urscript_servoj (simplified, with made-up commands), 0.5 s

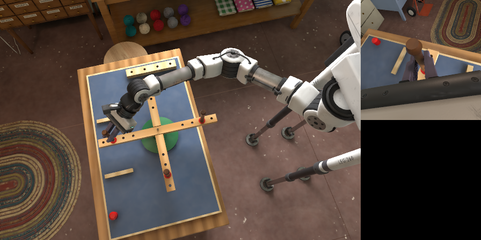R joints 57 77 -76 76 -90 49 -20, 965 -122 144, 69 42 -59, 51 -86 -1, 14. Torso joints 637. Base. Camera 756 177 1062, -7 -31 -95, -97 22 0
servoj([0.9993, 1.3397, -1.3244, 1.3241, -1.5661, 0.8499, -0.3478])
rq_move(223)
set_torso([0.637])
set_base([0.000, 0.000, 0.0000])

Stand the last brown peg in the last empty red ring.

servoj([0.9678, 1.3483, -1.3331, 1.2686, -1.5458, 0.8880, -0.3558])
rq_move(255)
